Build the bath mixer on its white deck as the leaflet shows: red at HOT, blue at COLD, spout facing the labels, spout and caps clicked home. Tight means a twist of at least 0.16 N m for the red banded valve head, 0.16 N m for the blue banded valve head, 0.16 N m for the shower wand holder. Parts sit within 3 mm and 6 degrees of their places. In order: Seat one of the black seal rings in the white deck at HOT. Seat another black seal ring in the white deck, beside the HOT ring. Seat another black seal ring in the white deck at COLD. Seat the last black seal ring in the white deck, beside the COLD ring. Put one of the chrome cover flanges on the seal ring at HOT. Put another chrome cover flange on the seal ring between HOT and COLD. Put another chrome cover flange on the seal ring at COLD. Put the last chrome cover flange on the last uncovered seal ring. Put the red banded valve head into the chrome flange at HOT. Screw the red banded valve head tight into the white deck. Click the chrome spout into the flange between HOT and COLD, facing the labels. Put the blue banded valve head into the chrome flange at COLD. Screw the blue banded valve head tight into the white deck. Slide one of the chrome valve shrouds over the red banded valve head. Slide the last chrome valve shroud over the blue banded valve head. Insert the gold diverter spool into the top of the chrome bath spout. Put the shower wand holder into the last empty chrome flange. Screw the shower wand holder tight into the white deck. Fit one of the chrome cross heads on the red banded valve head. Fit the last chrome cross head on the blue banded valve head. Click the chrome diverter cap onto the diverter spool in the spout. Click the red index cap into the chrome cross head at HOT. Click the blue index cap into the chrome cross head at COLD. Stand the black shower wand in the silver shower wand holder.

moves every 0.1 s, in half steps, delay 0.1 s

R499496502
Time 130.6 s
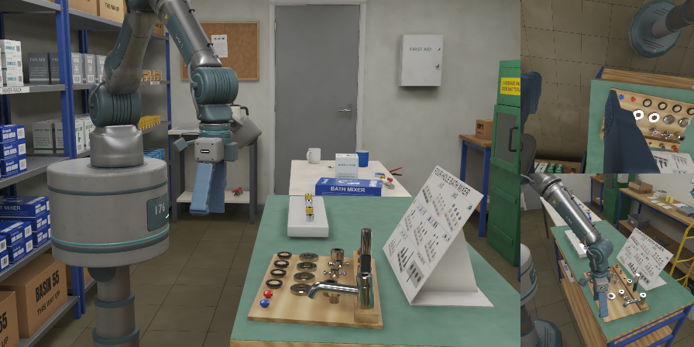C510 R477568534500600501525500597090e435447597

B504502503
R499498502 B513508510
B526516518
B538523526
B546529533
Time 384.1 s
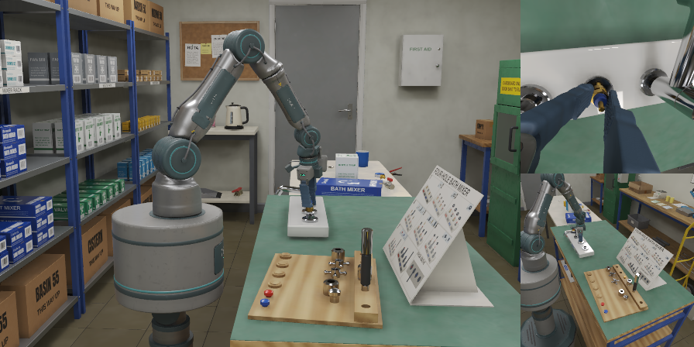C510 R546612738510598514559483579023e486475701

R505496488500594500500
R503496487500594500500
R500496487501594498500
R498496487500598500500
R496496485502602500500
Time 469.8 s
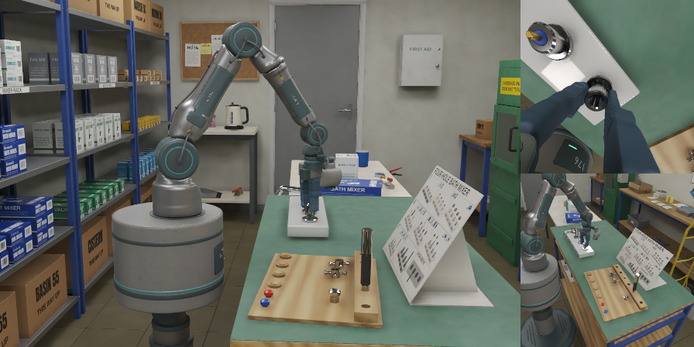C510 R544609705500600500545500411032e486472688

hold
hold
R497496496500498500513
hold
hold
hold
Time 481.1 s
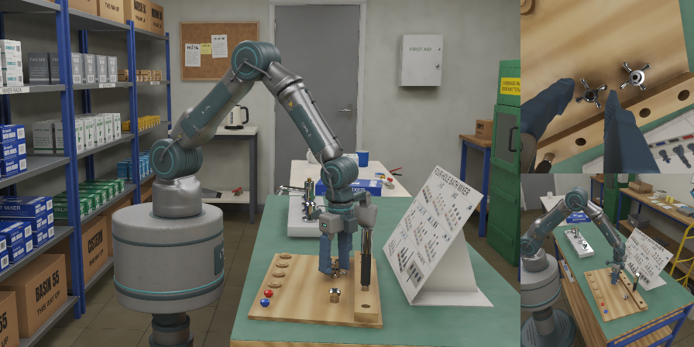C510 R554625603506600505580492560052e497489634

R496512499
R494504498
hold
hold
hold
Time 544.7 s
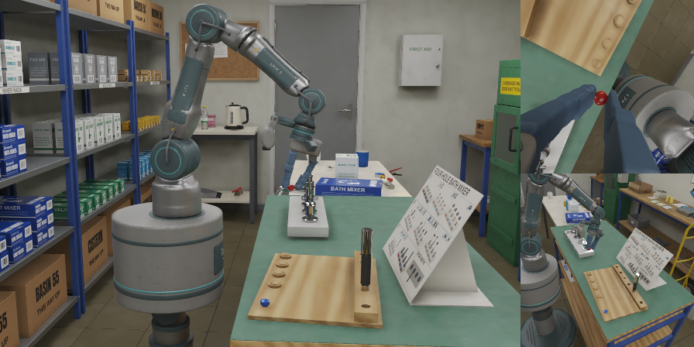C510 R520578652472596497404472494020e463462669

R524502620
R524500620
R524500620
R524500620
R524500620
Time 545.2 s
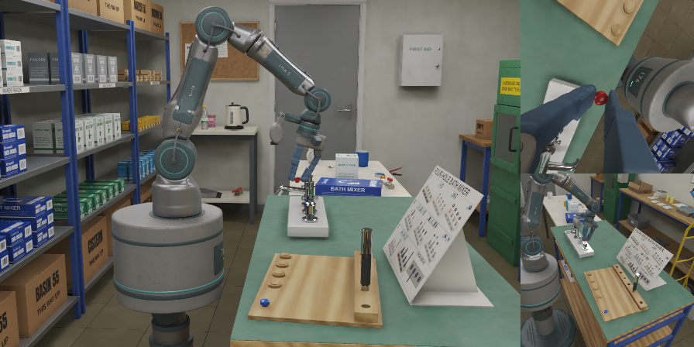C510 R526579683472596497404472494020e467463677

R524500618
R522500618
R522500618
R524500618
R524500618
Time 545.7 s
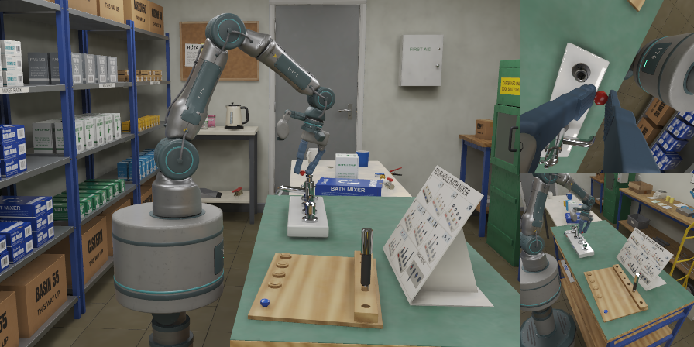C510 R533578713472596497404472494020e475467688

R524500618
R522502618
R522502618
R524502616
R524502616
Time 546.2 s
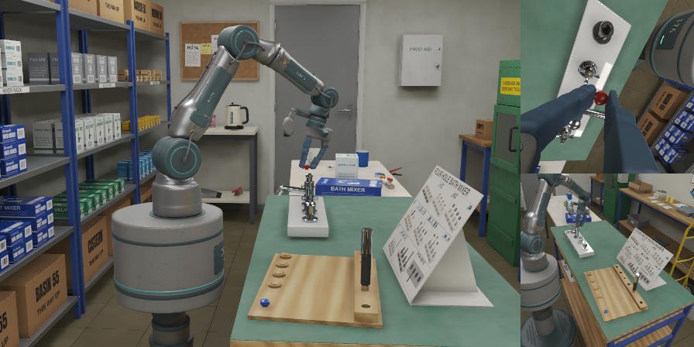C510 R539579744472596497404472494020e484475702

R522506616
R522514616
R522524614
R523532610
R521538606
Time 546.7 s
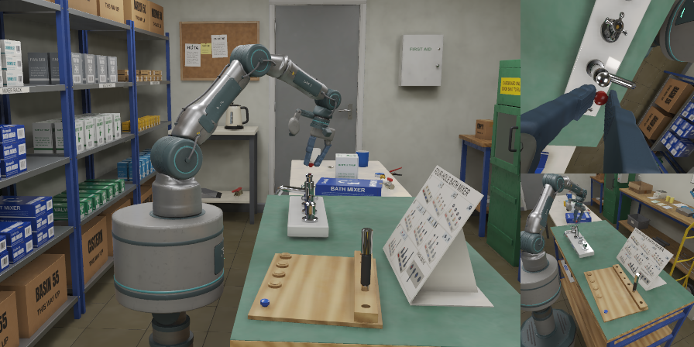C510 R546583774472596497404472494020e494490720

R517540595504502498500
R513536573
R507526547
R503512522
hold
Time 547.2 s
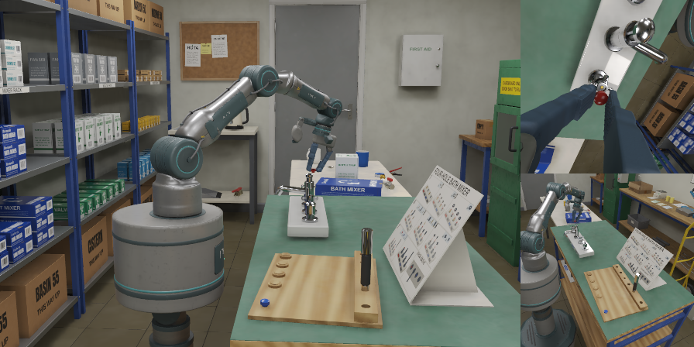C510 R549591791472596498404472494020e499503730

hold
R498498498500500500500
hold
hold
hold
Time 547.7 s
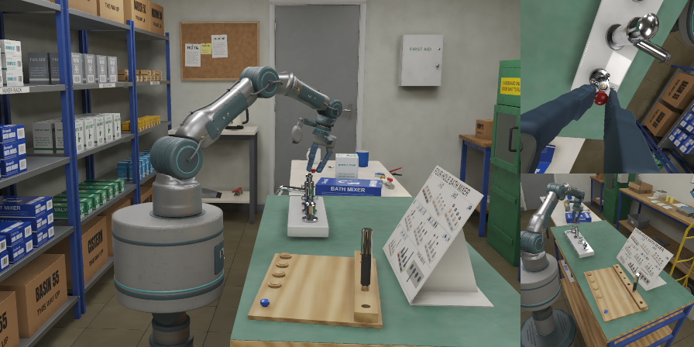C510 R549591791472596498404472494020e499503730

hold
R498498496
R496496494
R496496494
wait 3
R486516497
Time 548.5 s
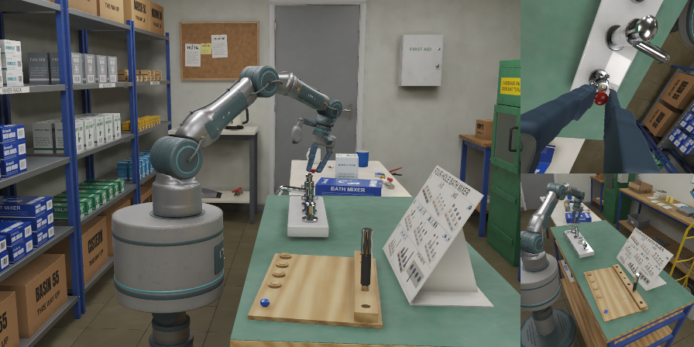C510 R549591790472596498404472494020e499503730

R476536497
R476544499
R482538499
R488528497
R494518498
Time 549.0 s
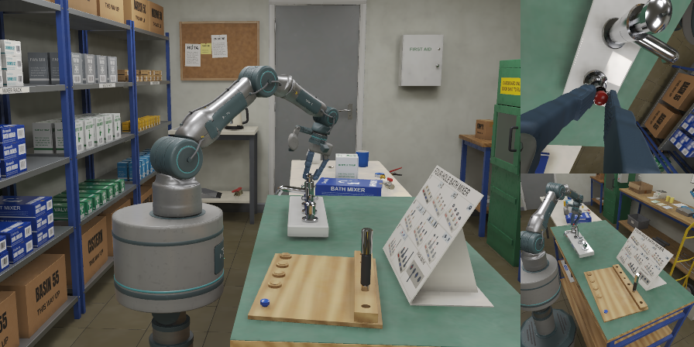C510 R545600790472596498404472494020e498503731

R498512498
R498512498
R498512498
R498514498
R498516496
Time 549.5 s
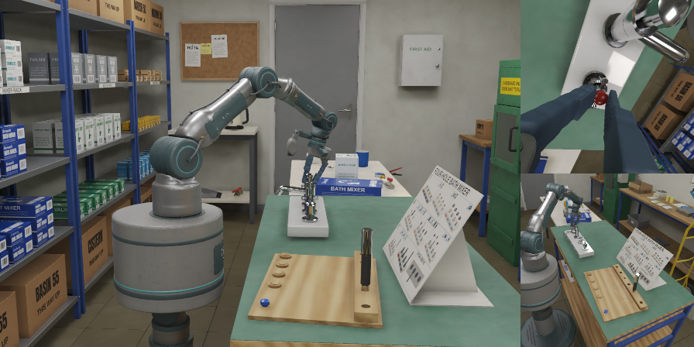C510 R545602790473596499404473494020e499504732

hold
hold
R498510496
R498504496
R498498496
R498494496
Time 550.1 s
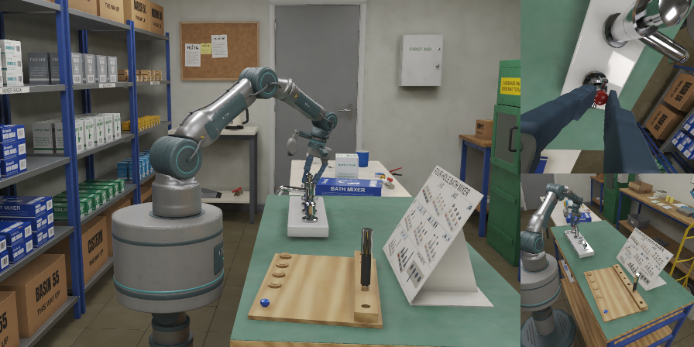C510 R545602790473596498404472494020e499504731

hold
hold
R498494496500500500510
R498494496500500500507
hold
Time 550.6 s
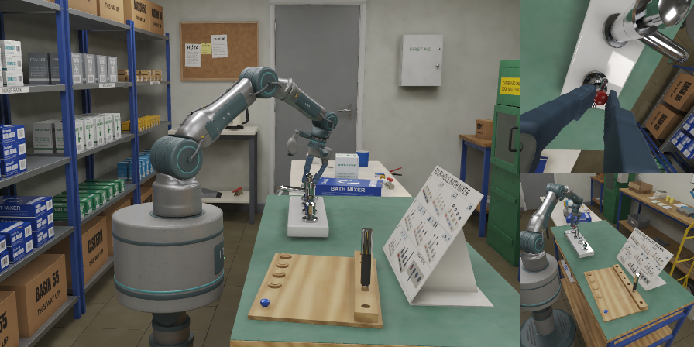C510 R545602790472596498404472494030e499504731

R498496498
hold
hold
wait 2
R496476498
R494454496
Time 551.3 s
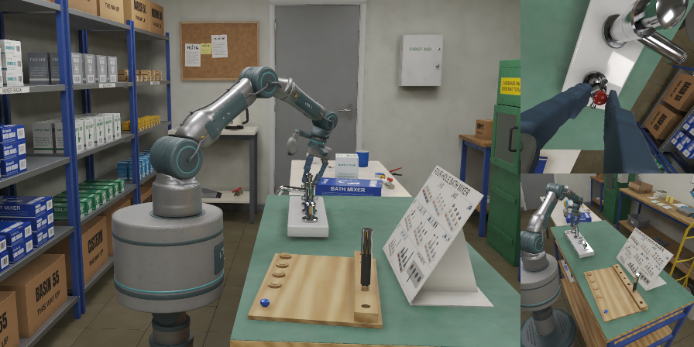C510 R545601790472596498404472494027e498503731

R493424482
R490408463
R488416433
R482440407
R481468389
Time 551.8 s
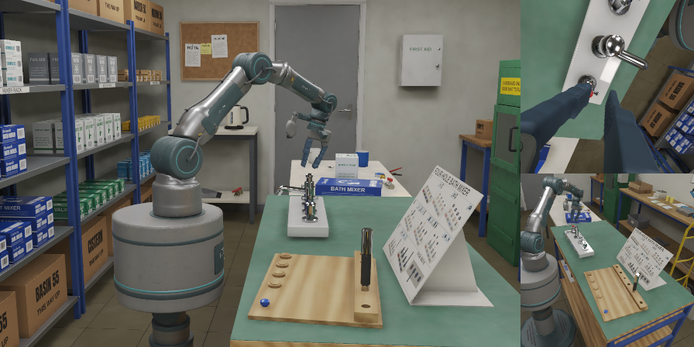C510 R542582777473596499404473494027e492488720

R479484383
R479496383
R477498382
R477498380
R477496380
